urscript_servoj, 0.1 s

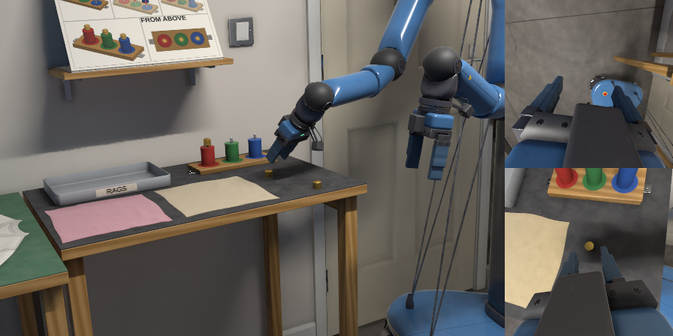R joints -33 31 57 -40 -87 89, 612 -36 68, 38 -52 -77, -81 -59 0, 44. L joints 32 -1 120 5 -110 -30, 394 390 113, 17 0 -99, 0 -100 0, 94. Torso joints 713. Base. Camera 1010 1593 474, -19 -95 -25, -98 21 -5
servoj([-0.5823, 0.5440, 0.9956, -0.6973, -1.5126, 1.5576]) # right
rq_move(137) # right
servoj([0.5626, -0.0202, 2.0895, 0.0950, -1.9231, -0.5200]) # left
rq_move(0) # left
set_torso([0.713])
set_base([0.000, 0.000, 0.0000])

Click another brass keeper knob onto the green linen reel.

servoj([-0.5543, 0.5617, 0.9100, -0.7000, -1.4423, 1.5793]) # right
servoj([0.5608, -0.0198, 2.0890, 0.0942, -1.9231, -0.5188]) # left
